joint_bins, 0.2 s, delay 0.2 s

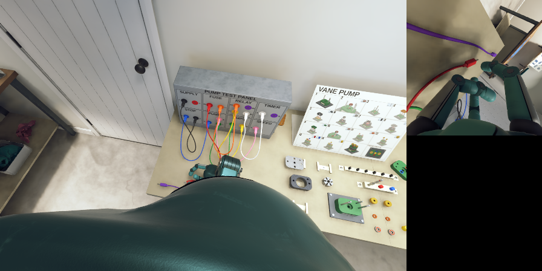R joints -3 -5 94 10 -90 -100, 316 141 884, -16 75 -64, -13 63 77, 35, tips 0 29 106, 21 12 153, -21 12 152. Torso joints 836. Base. Head 18 61. Camera 93 21 1713, 47 16 -87, 32 -95 0

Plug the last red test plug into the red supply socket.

128 129 123 128 132 125 61 128 128 128 128 128 128 128 128 128 128 128 128 128 128 128
